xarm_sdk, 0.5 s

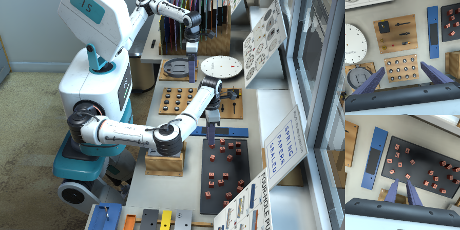R 476 -36 862, -1 0 -100, 22 -98 0, 28. L 380 320 946, 0 0 -100, 0 -100 0, 128. Base. Camera 518 -1254 1958, -12 77 -62, 99 12 -5
right.set_servo_cartesian([475.6, -36.4, 861.9, -179.9, 0.3, 12.5])
right.set_gripper_position(186)
left.set_servo_cartesian([380.1, 319.7, 946.4, 180.0, -0.1, 0.0])
left.set_gripper_position(850)
base.move(0.0, 0.0, 0.0)

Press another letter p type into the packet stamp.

right.set_servo_cartesian([551.7, -52.6, 827.0, -179.9, 0.0, -28.5])
left.set_servo_cartesian([380.0, 319.5, 946.4, 180.0, 0.0, 0.0])
base.move(0.1, 0.0, 0.0)
